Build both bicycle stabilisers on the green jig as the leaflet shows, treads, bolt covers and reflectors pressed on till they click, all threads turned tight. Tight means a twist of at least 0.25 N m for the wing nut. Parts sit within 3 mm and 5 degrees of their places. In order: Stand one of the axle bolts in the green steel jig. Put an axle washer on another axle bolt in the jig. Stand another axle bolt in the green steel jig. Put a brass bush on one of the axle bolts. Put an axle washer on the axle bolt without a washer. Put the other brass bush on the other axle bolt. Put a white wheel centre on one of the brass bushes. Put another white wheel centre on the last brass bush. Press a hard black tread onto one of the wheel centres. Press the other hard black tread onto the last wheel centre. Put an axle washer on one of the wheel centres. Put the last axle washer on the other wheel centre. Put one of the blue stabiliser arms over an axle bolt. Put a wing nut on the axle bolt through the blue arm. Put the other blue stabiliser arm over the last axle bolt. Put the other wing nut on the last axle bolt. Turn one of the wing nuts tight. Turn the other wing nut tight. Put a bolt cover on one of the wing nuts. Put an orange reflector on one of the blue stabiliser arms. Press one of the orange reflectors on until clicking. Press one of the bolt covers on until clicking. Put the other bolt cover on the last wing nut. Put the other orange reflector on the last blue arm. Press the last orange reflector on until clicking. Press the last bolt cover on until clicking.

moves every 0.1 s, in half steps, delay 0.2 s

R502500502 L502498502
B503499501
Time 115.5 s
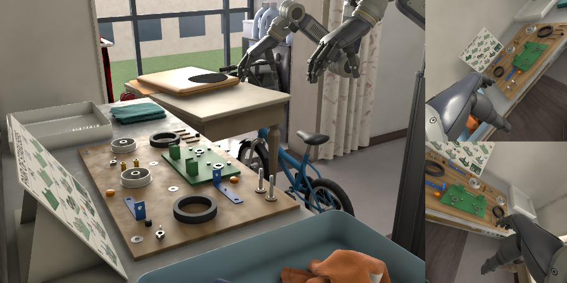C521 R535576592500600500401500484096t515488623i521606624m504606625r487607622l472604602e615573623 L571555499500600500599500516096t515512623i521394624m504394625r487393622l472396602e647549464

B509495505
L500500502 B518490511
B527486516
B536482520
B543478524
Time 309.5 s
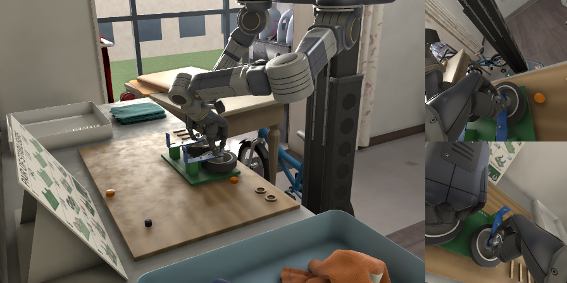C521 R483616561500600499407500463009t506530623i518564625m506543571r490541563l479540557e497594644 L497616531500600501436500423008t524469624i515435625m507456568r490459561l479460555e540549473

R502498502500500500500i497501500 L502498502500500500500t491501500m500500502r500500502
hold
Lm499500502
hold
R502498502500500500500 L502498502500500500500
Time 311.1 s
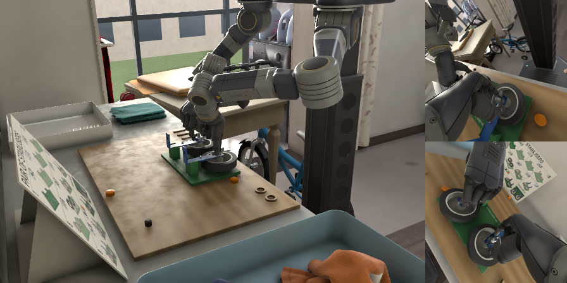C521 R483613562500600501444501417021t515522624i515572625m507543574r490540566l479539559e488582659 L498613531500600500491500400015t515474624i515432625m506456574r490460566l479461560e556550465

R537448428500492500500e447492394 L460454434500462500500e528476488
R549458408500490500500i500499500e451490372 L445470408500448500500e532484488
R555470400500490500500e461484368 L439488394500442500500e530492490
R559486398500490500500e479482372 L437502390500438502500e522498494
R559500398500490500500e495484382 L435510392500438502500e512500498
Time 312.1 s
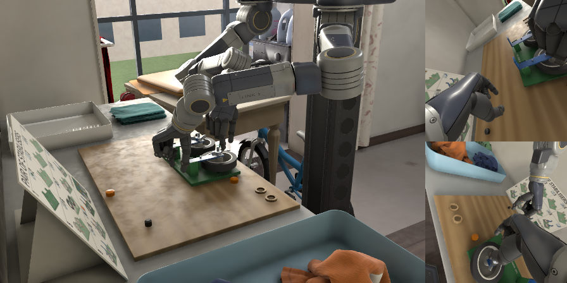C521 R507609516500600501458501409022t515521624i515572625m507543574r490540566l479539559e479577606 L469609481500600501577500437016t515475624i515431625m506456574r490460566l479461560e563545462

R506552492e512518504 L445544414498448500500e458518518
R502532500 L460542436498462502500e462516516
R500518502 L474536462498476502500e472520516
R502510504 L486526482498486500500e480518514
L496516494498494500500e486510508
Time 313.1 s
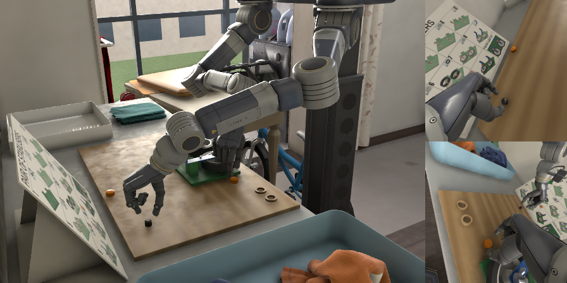C521 R509623512500600500460500409022t515521624i515572625m507543574r490540566l479539559e482581605 L455623459500600500597500476016t515475624i515431625m506456574r490460566l479461560e553551466

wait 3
R500498504 L500496504
hold
hold
L502498504
hold
R502506502 L502506504
R502520504 L502522504
R502530504498498500500 L502530504
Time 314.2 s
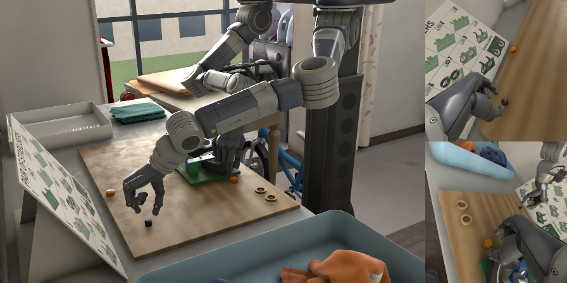C521 R509623512500600500460500409022t515521624i515572625m507543574r490540566l479539559e482581605 L455622459500600500597500476016t515475624i515431625m506456574r490460566l479461560e553551466

R502530502 L502530504
R500520502 L502520502
L502510502
hold
hold
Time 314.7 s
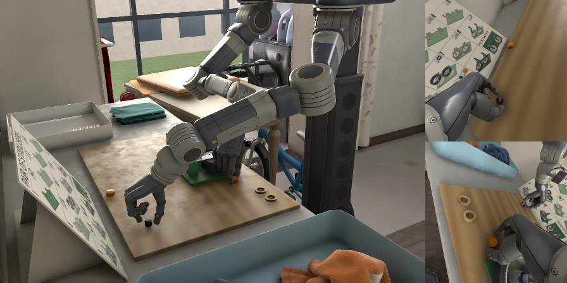C521 R509629512500600500460500408022t515521624i515572625m507543574r490540566l479539559e484583607 L455629460500600500597500476016t515475624i515431625m506456574r490460566l479461560e552555468

hold
Rt500504500i500495500 Lt500495500i500505500
hold
Rt500504500i500495500 Li500505500
Rt500503500i500495500 Lt500496500i500505500
Rt500503500i500495500 Lt500497500i500505500
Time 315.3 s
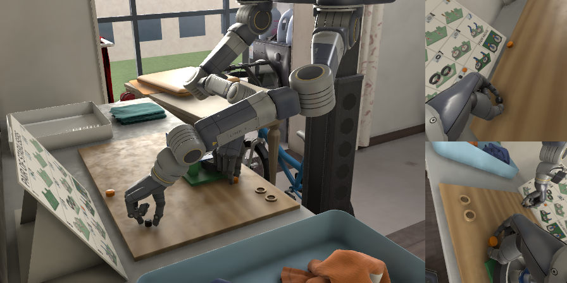C521 R509629512500600500460500408016t515525624i515568625m507543574r490540566l479539559e484583608 L455630459500600500597500476009t515471624i515436625m506456574r490460566l479461560e552555469

Rt500503500i500495500 Lt500497500i500505500
Rt500504500i500495500 Lt500501500i500502500
Rt500501500i500498500 Lt501496499i501505499m500500499l500500499
Rt500504499i501495498m500500499r500500499 Lt501491497i501508497m500500497r500500497l500500497
Rt501509498i502491497m500500497r500500497l500500498 Lt501488496i502511496l501500497
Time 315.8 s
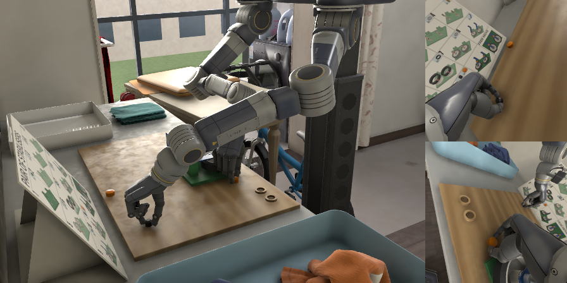C521 R509629512500600500460500408011t515527624i515563626m507543574r490540566l479539559e484583608 L455630459500600500597500476006t515469624i515440626m506456574r490460566l479461560e552555468

Rt501511497i502489496 Lm500500497
Rm500500497r500500497l501500497 Lt501489497i502511497m500500497r500500497l501499498
Rt501512497m500500497r500500497 Lm500500497l500500498
Ri501490497m500500497l501501497 Lm500500497r500500497l500500498
R502486502m500500497r500500497 Lt501492498i501507497m500500497r500500497l500500498
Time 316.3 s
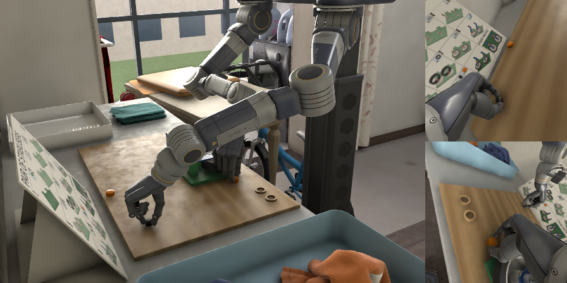C521 R509629512500600500460500408010t515528624i516562625m507544571r490540563l479539557e484583608 L455630459500600500597500476004t515468624i516441625m506456570r491460562l479460556e552555468

R502464504 Lt501494499i501505498m500500497l500499498
R498434506m500500497r500500497l500500498e480474488 L504488508i500505498m500500497r499499498l500499498
R492404510500496500500e470462486 L508472516
R484388518500492500500e464456494 L520460534r499498499
R476386532500486500500m500500497r499501498l500501498e460454510 L538454564e546454470
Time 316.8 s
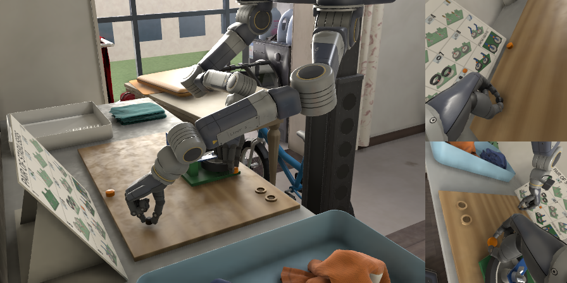C521 R509619513500600500461500408010t515528624i515562625m507544566r491540559l479540553e482581606 L455628460500600500597500476005t515468624i516441625m506456566r490459558l479459553e552555468

R460400548500478500500 L553454586i501505499m500500501r500499500e552442470
R443424568502470500500 L561458600t501493498i501506498e546436476
R429456583502464500500m500501499r500501499l500501499 L563462606t501492498i501507498m500499500e532436484
R421488589500460498500 L563466606t501491497i501509497m500499498r500499499l500499499e522432490
R421518589500460498500 L563468606t501490497i501510497r500499498
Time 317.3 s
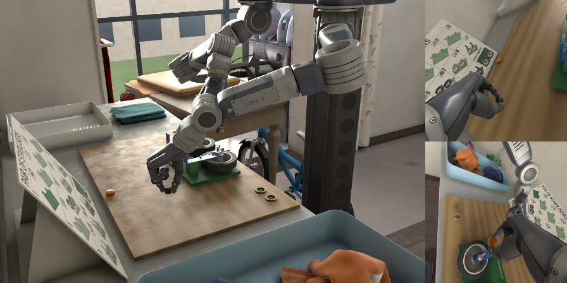C521 R498594525500600500480500402010t515528624i515562625m507544563r490541557l479541551e471570614 L468617480500600499597500476005t515468624i516440625m506456566r490458558l478459553e564541461

R425540587500460500500r500502499 L565470608t502489497i502511497m500500498
R431552579500462500500 L565472608l500500499
R437560570500466500500 L565476606
R450556556502474502500 L563480602t501489497m500500499
R468544536502482502500 L559484596
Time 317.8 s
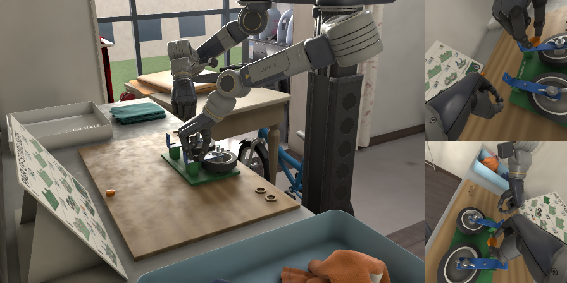C521 R477602548501600499516499401010t515528624i515562625m507545562r490543556l478542551e474573645 L485609508500600499597500476004t515468624i516441626m506455563r490457556l478458551e569527459

R484532520500488500500 L549490580e480534506
R492520512 L536498558e482528504
R498510506 L522504538e484522504
R500504502502500502500 L512506520t502491497i501509497e490512502
R502502500 L506506510t501494498i500505498
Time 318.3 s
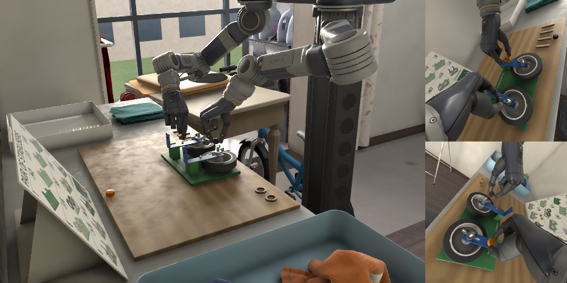C521 R470612555501600499528499404010t515528624i515562625m507545562r490543556l478542551e480577652 L497606529500600500597500476004t515467624i516441626m506455563r490457556l478458551e567537460

L504504504t501495499i500504499m500500502r500500501l501500501
L504502502m500501503r500501502l501501502
Lt501495499
L502500500m500500502r500501502
hold
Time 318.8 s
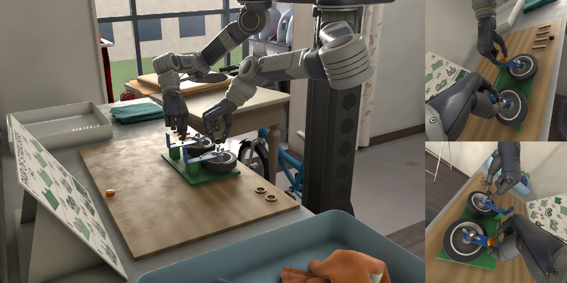C521 R470612555500600500528500404010t515528624i515562625m507545562r490543556l478542551e480577652 L498607531500600500597500476005t515468624i515440626m507456565r490458558l478459552e566539460

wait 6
L502500500
R502500500
hold
R502498500
hold
hold
hold
Lt499496499i501506498m500500501l500500501
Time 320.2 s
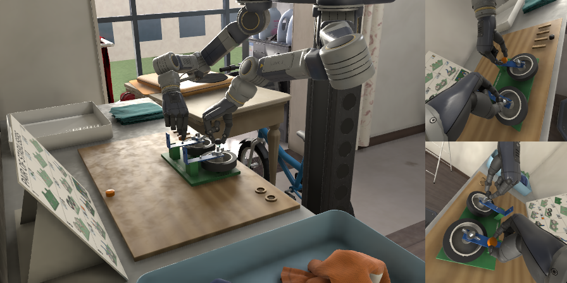C521 R470612555500600500528500404010t515528624i515562625m507545562r490543556l478542551e480577652 L498608531500600500597500476005t516468624i515440626m507456566r490459559l479459553e566539460

hold
hold
R502500498 L498502500498500500500
R502502496500500502500 L496504498496500500500
R502502496502500504500 L498508498
R502500498 L502510500t502495499
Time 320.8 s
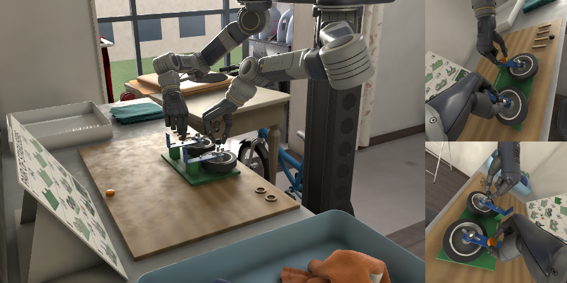C521 R470612554500600500528500404010t515528624i515562625m507545562r490543556l478542551e480577651 L498608531500600499597500476005t514468624i516441625m507456567r490459559l478459554e565539460

R502502498 L502510502
R502506500 L502510502
R502508502 L502510502
R502508502 L502508500
R502508502 L502504500
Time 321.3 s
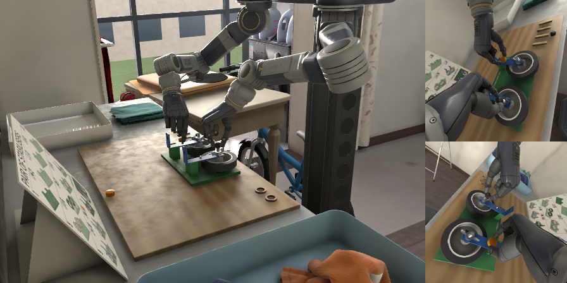C521 R470613554498600501528502404010t515528624i515562625m507545562r490543556l478542551e479577650 L498611531500600498597499476005t515468624i516441625m507456567r490459559l478459554e565541460

R500508502
Lt500494498
hold
R502500500 Lt500493498m500500499l501500499
Li501506498r500499499
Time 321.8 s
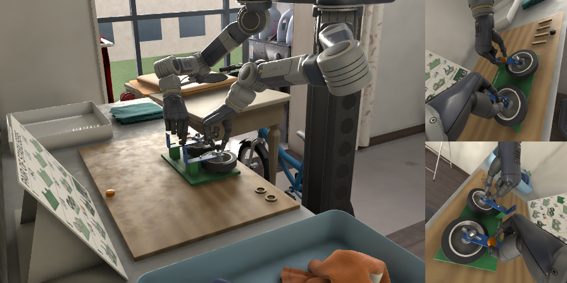C521 R470615554498600501528502404010t515528624i515562625m507545562r490543556l478542551e480578651 L498612531500600498597499476005t516468624i516441625m507456567r490459559l478459554e566542461

Rt501509498i501493499 Lt500495499i501504499
Rt500503499i500498499 Lt500498500i500501500r499500500l500500501
Rt500499500i500501500 L502496500t500501500i500499500m500500501r500501501
Rt500498500i500502500 L502492500t500502500i499498500
R502498500t500497500i500503500 L500488500t500503500i499497500
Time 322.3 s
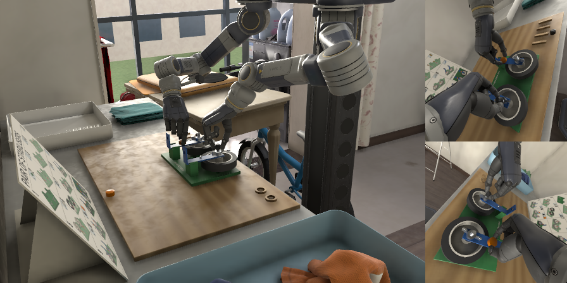C521 R470616554498600501528502404011t515528624i515562625m507545562r490543556l478542551e480578651 L498612531500600498597499476005t515468624i516440626m507456566r490458559l479460553e566542461

R502492502t500496500i500504500 L502482502
R502484502t500496500i500505500m500499505r500498504l500499504 L502480504t500501500i500497500m500500501r500500501
R500482508t500498500i500505500m500499506l500499503 L502486502m500500502r500500502l500500502
R498484514m499501507r500498507l501498506 L502494502m500499503l500500503
R494490522m499500506r500500504l500499503 Lm500500502r500500502
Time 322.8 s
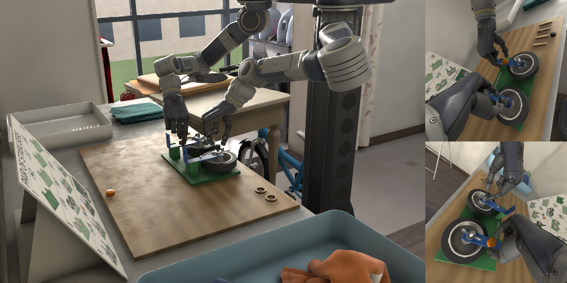C521 R470614554498600501528502404018t515523624i515567625m507544563r490543556l478541551e480577651 L498608530500600498597499476010t515471624i515437626m507456567r490459560l478460554e566540460

R494496528m500500505r500500503e506496522 Lm499500502r500500502
R496500524m500499504r500500502l500500502 Lm499500502r500500502l500500502
R498502514m500500502 Lr500500502
R500504506r500500502 Lm500500502r500500502
R500508502m500500501r500500502l500500502 Ll501501501
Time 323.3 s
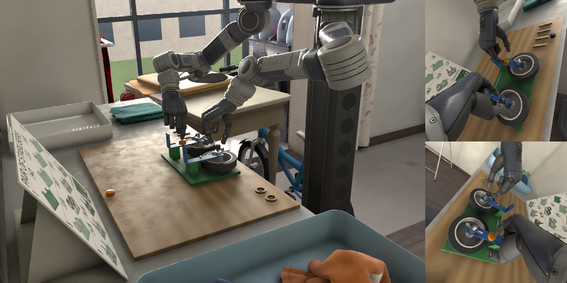C521 R468612559498600501528502404020t515522624i515571625m506544573r490541563l478540557e481577655 L498608531500600498597499476011t515471624i515435626m506455571r490459563l478460557e566539460

R500512502 Lm500500502r500501501
R500520504r500499501 Lr500501501
R498528506 Lm500501501r500501501
R498534508i499502501l501500500 Lm500501501
R496534508
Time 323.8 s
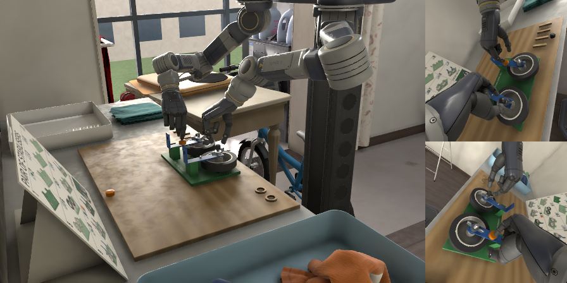C521 R468613560498600500528500404019t515522624i515569624m506543574r490541566l478539559e482578655 L498608531500600498597499476011t515471624i515435626m506456573r490460565l479461559e565539460

Ri499503502
R496522508i499504503
R498510506i500505503
R500502502
R500496500
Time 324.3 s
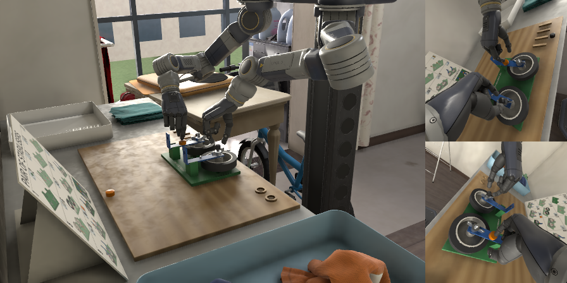C521 R468613560499600498528498404019t515522624i515569624m506543574r490540566l479539559e483578656 L498608531500600498597499476010t515471624i515435626m506456574r490460566l479461559e565539460

R502496500
Ri499503500
Ri499500499
Ri500498499
R502496504t500503500i500496499 Lt500496500i500505500
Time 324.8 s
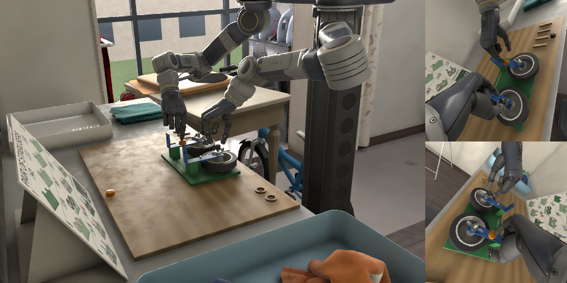C521 R468613560499600501528501404021t515522624i515573627m506543574r490540566l479539559e482577655 L498608531500600498597499476010t515471624i515435626m506456574r490460566l479461559e565539460

R504484514t501504500i501493499m500500499 L502500500t500495500
R508474530t500502500i500498500m499500500 L502502498502500500500i500506500
R518484564t500502499i500496499m500500499e532500552 Lt500496500i501506500
R527500598t500499500i500501500m500500501e565510578 L502502500502500502500t500496500
R531516618498500498500e593516583
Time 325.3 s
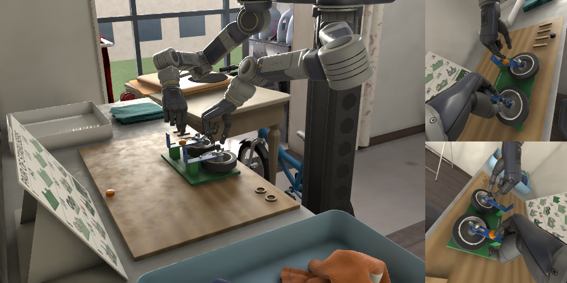C521 R469609563498600501528502404015t515525624i515568625m506543574r490540566l479539559e483577658 L498608530500600499597499476004t515467624i516440626m506456574r490460566l479461559e566539460

R533526622t500499501 L502500502t500496499i500505498
R531536616 L502502500t500498500i499500500
R529540604 Li500499500
R523538578502498498500 L502508498
R514532552 L504514498e498504502
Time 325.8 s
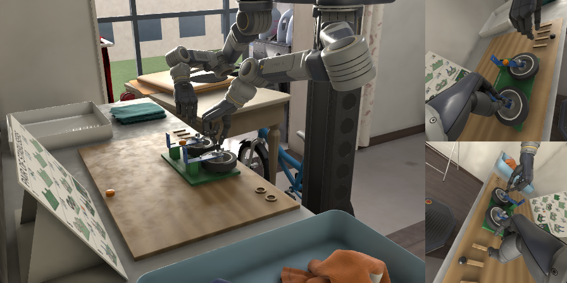C521 R476614593499600500528500404016t515525624i515569625m506543575r490540566l479539559e509581678 L498608530500600500597500476000t515462624i516446625m506456574r490460566l479461559e567540460

R508524528500500498500 L504518498
R504516512 L506524498i499498501
R502508504 L506528496i499497501
R500504502 L506530494
L506530494500498496500
